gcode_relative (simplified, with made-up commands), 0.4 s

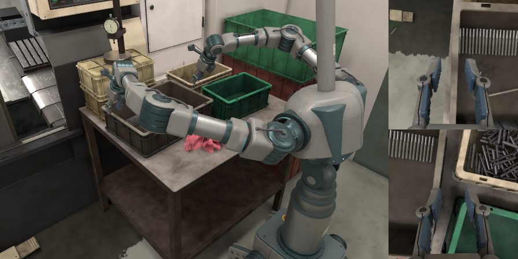R 686 -19 890, 49 2 -87, 23 -97 11, 36. L 713 403 879, 46 3 -89, 6 -100 0, 36. Base. Camera -307 905 1526, 61 -56 -56, -67 -74 1

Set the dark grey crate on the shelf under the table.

T1 G91 G1 X-16.8 Y22.4 Z-1.5 A4.9 B0.7 C-8.4 S35.6
T2 G91 G1 X0.4 Y0.0 Z-0.3
